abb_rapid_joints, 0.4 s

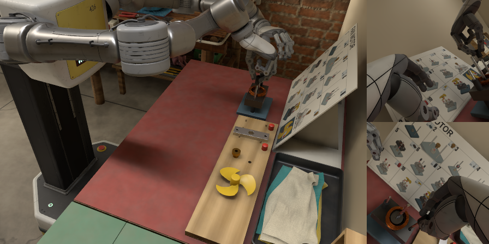R joints 98 27 -84 99 61 -75 89, 661 123 152, 0 0 -100, 98 17 0, 6, tips 17 39 134, 26 60 135, 6 61 136, -11 46 63. L joints 26 68 -18 102 124 -27 -43, 690 325 119, 45 -58 -69, -54 43 -72, 39, tips 14 -23 134, 25 -79 136, 7 -79 135, -11 -80 132. Torso joints 563. Base. Camera 785 -778 677, -30 72 -63, 92 39 1
T_ROB_R: MoveAbsJ [97.9,26.8,-84.0,98.9,60.5,-74.9,89.1], vmax, fine, tool0;
T_ROB_R: g_MoveTo 5.8;
T_ROB_R: Set_thumb [16.6,38.6,133.9];
T_ROB_R: Set_index [25.9,60.2,135.5];
T_ROB_R: Set_middle [6.4,61.0,136.0];
T_ROB_R: Set_ring [-10.7,45.6,62.9];
T_ROB_L: MoveAbsJ [25.7,68.3,-18.0,101.8,124.4,-27.2,-43.3], vmax, fine, tool0;
T_ROB_L: g_MoveTo 39.4;
T_ROB_L: Set_thumb [14.1,-23.1,134.2];
T_ROB_L: Set_index [25.1,-78.9,135.6];
T_ROB_L: Set_middle [6.8,-78.6,135.3];
T_ROB_L: Set_ring [-11.3,-79.6,131.6];
Set_torso [562.9];
Set_base [0.0,0.0,0.0];

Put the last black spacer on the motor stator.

T_ROB_R: MoveAbsJ [97.7,26.6,-84.3,99.0,60.2,-75.2,89.3], vmax, fine, tool0;
T_ROB_R: g_MoveTo 0.0;
T_ROB_R: Set_thumb [15.6,44.6,132.0];
T_ROB_R: Set_index [25.4,56.8,134.2];
T_ROB_R: Set_middle [6.6,57.9,134.5];
T_ROB_R: Set_ring [-10.7,45.1,63.3];
T_ROB_L: Set_thumb [14.4,-23.4,134.2];
T_ROB_L: Set_middle [6.7,-78.8,135.3];
Set_base [0.0,0.1,0.0];
